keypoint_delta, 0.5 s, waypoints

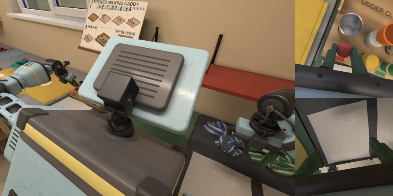R 338 403 275, 0 100 0, 87 0 -50, 110. L -491 507 864, 18 86 47, 94 0 -35, 31. Base. Camera 607, 3 57 82, 100 -5 0

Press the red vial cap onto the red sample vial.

R500500500 L500499500471501511529501490 B500500500
